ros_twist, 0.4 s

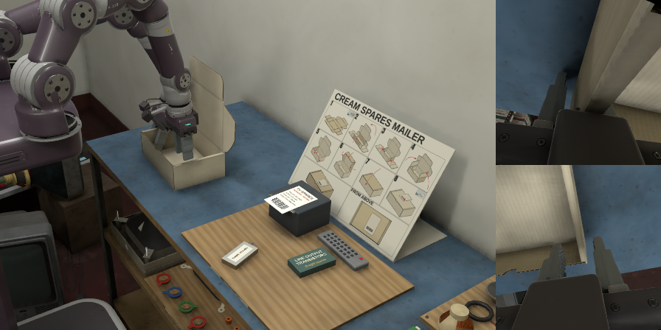R 424 -102 876, 6 0 -100, -5 -100 0, 36. L 442 138 782, -35 7 -93, -3 -100 -6, 30. Base. Camera -222 -1404 1673, 48 72 -50, 84 -55 1

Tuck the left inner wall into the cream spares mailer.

right_twist: {linear: {x: 0.002, y: 0.000, z: 0.001}, angular: {x: 0.00, y: 0.00, z: 0.00}}
right_gripper: {position: 0.036}
left_twist: {linear: {x: 0.000, y: -0.001, z: 0.006}, angular: {x: 0.00, y: 0.00, z: 0.00}}
left_gripper: {position: 0.030}
cmd_vel: {linear: {x: 0.000, y: 0.000}, angular: {z: 0.000}}
